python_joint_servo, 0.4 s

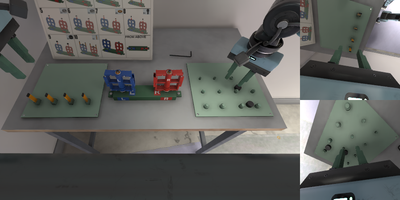R joints 131 54 -108 109 -86 80 -85, 487 -280 65, 0 0 -100, 66 75 0, 34. L joints 130 64 -88 115 -81 99 -39, 448 324 165, 0 1 -100, -100 0 0, 45. Torso joints 381. Base. Head 0 60. Camera 190 0 441, 50 0 -87, 0 -100 0
right.servo_j([2.284, 0.947, -1.879, 1.903, -1.495, 1.404, -1.487])
right.gripper.move(0.034)
left.servo_j([2.277, 1.123, -1.543, 2.005, -1.408, 1.736, -0.673])
left.gripper.move(0.045)
torso.move(0.381)
base.move(0.000, 0.000, 0.000)
head.move(0.001, 1.049)

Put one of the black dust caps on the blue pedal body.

right.servo_j([2.226, 1.021, -1.896, 1.860, -1.544, 1.364, -1.622])
head.move(0.003, 1.048)
